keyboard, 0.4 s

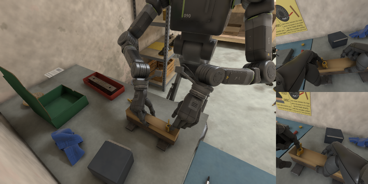R 15 483 375, 40 87 -29, -57 -1 -82, 23, tips 16 20 124, 16 70 126, 6 45 63, -10 43 55, -22 42 51. L 105 454 339, -39 91 15, 34 -1 94, 32, tips 15 -14 124, 15 -76 125, 6 -44 74, -10 -40 66, -21 -39 60. Base. Camera 1354, -5 65 76, 100 8 0

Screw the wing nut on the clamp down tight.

R> x15 thumb -1 0 0 L> a11 r1 w5 q2 z3 index 0 -3 0
